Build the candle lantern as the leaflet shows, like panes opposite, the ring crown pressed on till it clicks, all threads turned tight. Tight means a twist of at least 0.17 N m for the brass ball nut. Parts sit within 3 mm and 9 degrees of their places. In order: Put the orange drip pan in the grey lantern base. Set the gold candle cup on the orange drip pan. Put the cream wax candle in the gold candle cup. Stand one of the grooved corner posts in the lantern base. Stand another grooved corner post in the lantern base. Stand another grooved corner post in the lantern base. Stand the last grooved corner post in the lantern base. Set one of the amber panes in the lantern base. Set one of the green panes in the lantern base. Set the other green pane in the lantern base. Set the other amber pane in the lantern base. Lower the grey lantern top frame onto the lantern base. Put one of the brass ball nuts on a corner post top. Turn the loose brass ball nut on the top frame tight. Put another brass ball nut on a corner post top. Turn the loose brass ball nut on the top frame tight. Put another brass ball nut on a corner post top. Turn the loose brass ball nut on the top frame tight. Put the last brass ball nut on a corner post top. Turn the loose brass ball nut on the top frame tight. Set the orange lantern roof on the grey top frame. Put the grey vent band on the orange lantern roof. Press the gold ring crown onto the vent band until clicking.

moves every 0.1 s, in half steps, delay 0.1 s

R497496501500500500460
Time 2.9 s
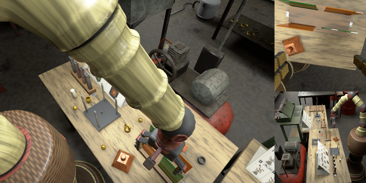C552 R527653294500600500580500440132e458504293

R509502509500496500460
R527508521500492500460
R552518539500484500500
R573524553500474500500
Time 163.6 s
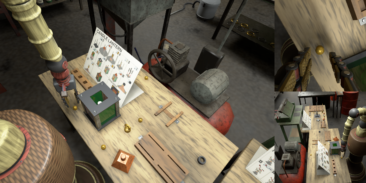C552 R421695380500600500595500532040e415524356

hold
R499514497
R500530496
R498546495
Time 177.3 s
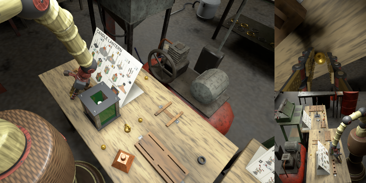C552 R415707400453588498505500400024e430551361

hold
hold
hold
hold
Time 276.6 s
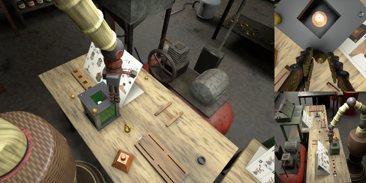C552 R483665370500600500485500599031e439509330

R498498499500426500500
R498496499501472498500
R499496497501534498500
R499496497500580500500
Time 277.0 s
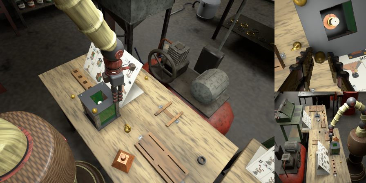C552 R483664370501600500462500593028e439508330

R499498497500604500500
R501498498500610500500
R501498498500610500500
R501498498500610500500
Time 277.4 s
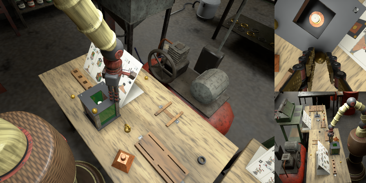C552 R483665370501600500535500594023e439509330

R499498497500610500500
R499498497500610500500
R499498497500610500500
R499498497498610499500
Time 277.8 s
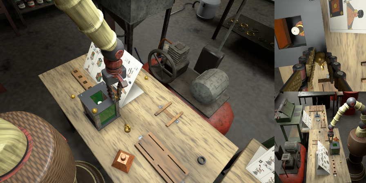C552 R483665370500600500590500543023e439509330

R499498497498610499500
R499498497500610500500
R499498497500610500500
R499498497500610500500
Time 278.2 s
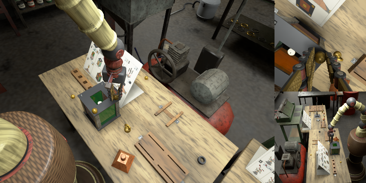C552 R483665370500600499595500468023e439509330

R499498497500610500500
R499498497500610500500
R499498497500608500500
R499498497500608500500
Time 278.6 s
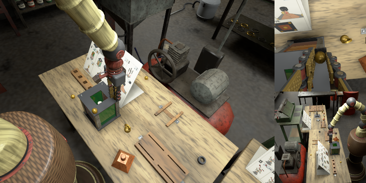C552 R483665370499600500546500411023e440509330

R499498497500610500500
R498498499500610500500
R498498499498610499500
R498498499498608499500
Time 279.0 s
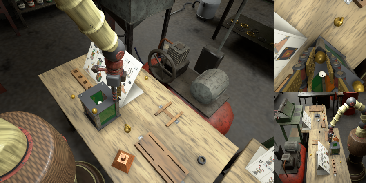C552 R483665370499600500472500404023e440509330

R498498499500598500500
R501498498503584499500
R501498498503564499500
R499496497500548500500
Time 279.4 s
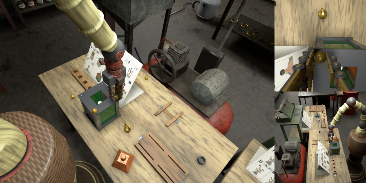C552 R483665370500600501423501436023e440509329

R499496497500532500500
R499496497500522500500
R499496497500512500500
hold
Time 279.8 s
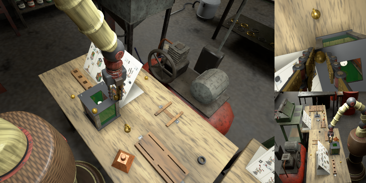C552 R483665370500600501414500449023e440509330

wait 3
R502496496
hold
hold
R502496496500536500500
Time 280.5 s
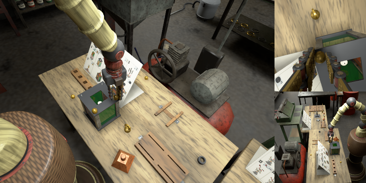C552 R483665370500600501414500449023e440509329

R502496496500574500500
R502496496500596500500
R502498496501596498500
R502498496499588497500
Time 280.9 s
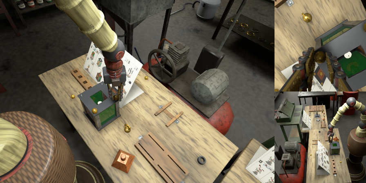C552 R483665370499600501400500496023e440509329

R502498496498576499500
R502498496500558500500
R502498496500544500500
R502498496501530498500
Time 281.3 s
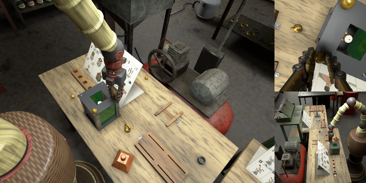C552 R483665370500600501409499542023e440509329

R502498496499520497500
hold
hold
hold
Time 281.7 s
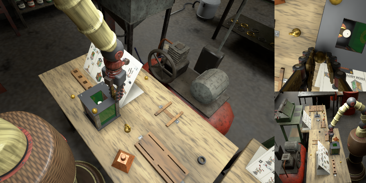C552 R483665370501600501415500552023e439509330

R503496495500500500512
hold
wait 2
R500498496
hold
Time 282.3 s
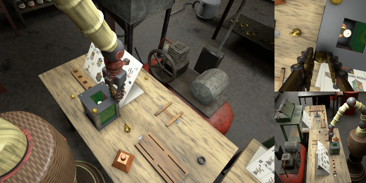C552 R483665370500600501415500553035e440508329

hold
hold
hold
hold
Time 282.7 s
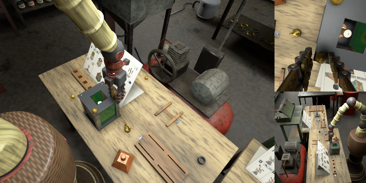C552 R483665370501600501415500552035e440509329

R499474497
R496450500500496500505
R474438511500476500500
R446448521500450500500
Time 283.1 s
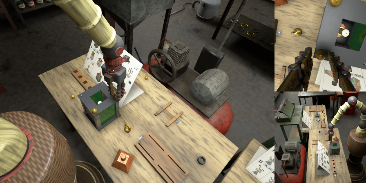C552 R481657371501600501412500547035e435504326

R431470526500430500500
R430490528500418500500
R436502527499412502500
R442504523501412503500
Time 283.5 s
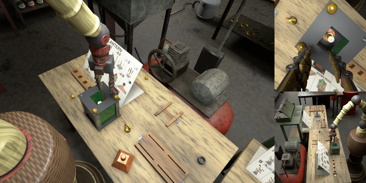C552 R467654377501600500400501495040e427502327

R446504521501412503500
R448504517501412503500
R448506517501412503500
R450506516502414501500
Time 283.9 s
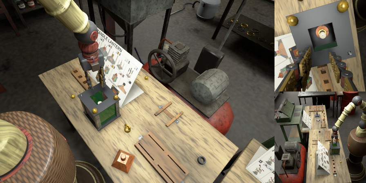C552 R457656381500600500422500438040e423502329

R452506517502414501500
R454504518502412501500
R454504518499412502500
R453506516499414502500
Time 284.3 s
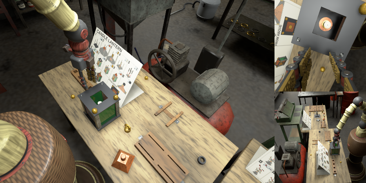C552 R447657385500600500472500404040e419502332

R453508516502414501500
R452510517502412501500
R451520519502412501500
R449536518501412503500
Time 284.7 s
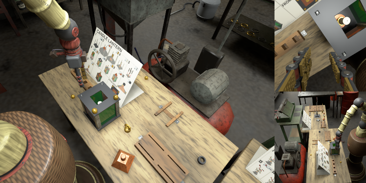C552 R437660390500600500533500406040e416504336

R447558519501414503500
R446574521500414500500
R446586521502418501500
R445588518502424501500
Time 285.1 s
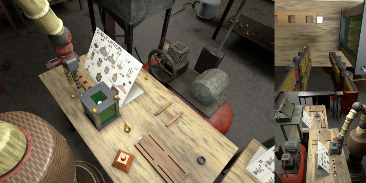C552 R426675394500600499581499441040e413513348

R447588519502434501500
R449582518502444501500
R458568514502460501500
R470546509504474502500
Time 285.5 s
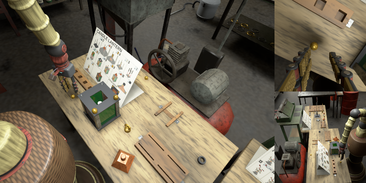C552 R415692399501600499597499477040e409525361

R485522503504486502500
R496506498
hold
hold
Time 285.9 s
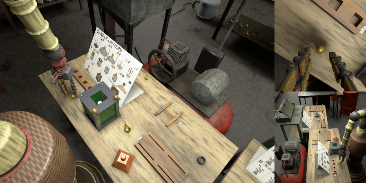C552 R413695399500600500599500483040e409528363

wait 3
R501496498
hold
R501498498
hold
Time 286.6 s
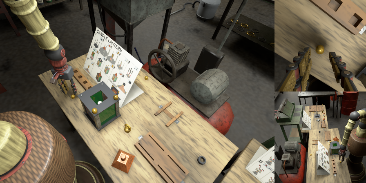C552 R414695399500600500599500483040e409528363

hold
hold
R501512498500494500500
R500528500500486500500
R499544497500486500500
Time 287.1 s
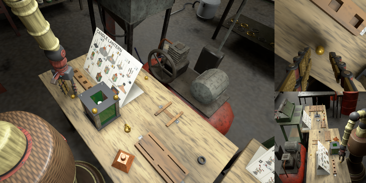C552 R414699400500600500599500487040e409530366

R499546497500490500500
R500540496
R499526497
R499510497
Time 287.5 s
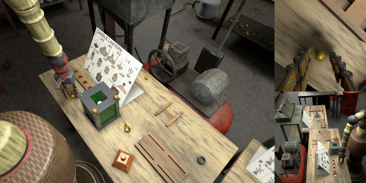C552 R413707400500600499600500492040e409537370

hold
hold
R502498496500500500479
hold
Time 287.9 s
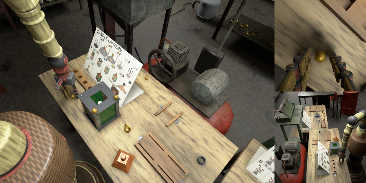C552 R413708400500600500600500492040e409538370

R501498498
hold
hold
hold
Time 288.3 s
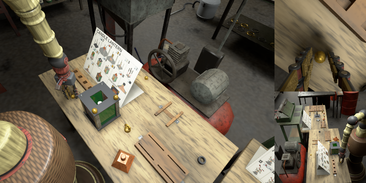C552 R413708400500600500600500492026e409538370

hold
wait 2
R499496497500500500494
hold
hold
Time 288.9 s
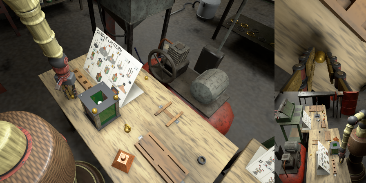C552 R413708400500600499600500492023e409538370

hold
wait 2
R504476497
R508454498502496501500
R522428496502484501500
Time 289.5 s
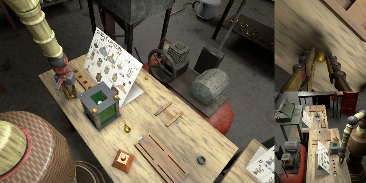C552 R414705400500600500600500492023e410535368

R539416491500470500500
R553408490500456500500
R560408489498442499500
R565408490498430499500
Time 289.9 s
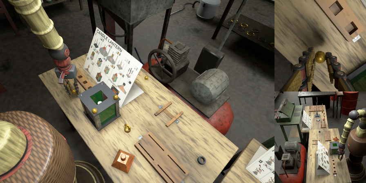C552 R422689398499600501599500515023e414521357

R567408490498422499500
R566412488498416499500
R565416490498414499500
R566424488498412499500
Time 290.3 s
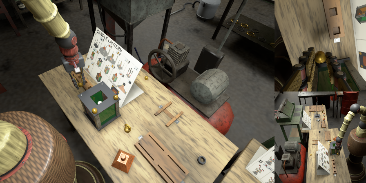C552 R435671396500600500576500565023e418510345

R567432490501412498500
R569446490501412498500
R572460489498414499500
R579474488498416499500
